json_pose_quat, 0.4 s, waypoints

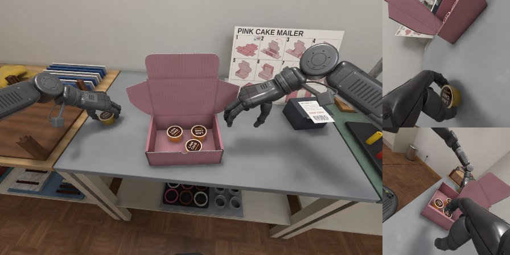R 501 -180 896, 0 14 -99, 3 99 14, 71, tips 15 4 124, 24 90 125, 6 90 125, -10 40 66, -21 39 60. L 659 298 788, 33 8 -94, -24 97 0, 50, tips 15 -11 124, 23 -76 125, 7 -76 125, -10 -40 63, -21 -39 56. Base. Head -3 39. Camera 159 -4 1265, 66 -4 -75, -5 -100 1
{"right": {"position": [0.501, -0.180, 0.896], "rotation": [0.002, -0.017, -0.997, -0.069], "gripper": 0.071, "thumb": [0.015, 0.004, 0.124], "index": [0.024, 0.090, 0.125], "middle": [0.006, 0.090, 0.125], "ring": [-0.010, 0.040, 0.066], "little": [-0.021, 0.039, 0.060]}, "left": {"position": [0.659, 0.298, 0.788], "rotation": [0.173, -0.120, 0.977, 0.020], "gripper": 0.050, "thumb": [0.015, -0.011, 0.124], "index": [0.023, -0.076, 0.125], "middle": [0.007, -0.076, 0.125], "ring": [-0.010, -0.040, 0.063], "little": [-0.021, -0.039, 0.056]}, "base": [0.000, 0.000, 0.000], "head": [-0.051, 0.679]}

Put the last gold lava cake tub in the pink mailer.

{"left": {"position": [0.643, 0.285, 0.837], "gripper": 0.035, "thumb": [0.015, -0.020, 0.124], "index": [0.023, -0.071, 0.125], "middle": [0.007, -0.071, 0.124], "ring": [-0.010, -0.040, 0.059], "little": [-0.021, -0.040, 0.054]}}
